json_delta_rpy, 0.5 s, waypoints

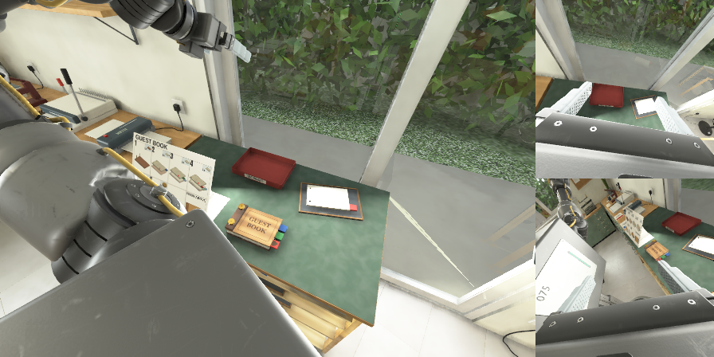R 343 -60 565, -24 86 -45, 96 13 -26, 110. L 399 563 626, 79 26 -56, 31 -95 0, 110. Base. Head 50 44. Camera 103 62 770, 46 54 -70, 76 -65 0

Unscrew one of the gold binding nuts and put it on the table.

{"right": {"position": {"x": -0.1, "y": 0.2, "z": 0.5}}, "left": {"position": {"x": -0.2, "y": 0.2, "z": 0.3}}, "base": {"forward": 3.4, "left": 0.1, "turn_left": 3.0}}
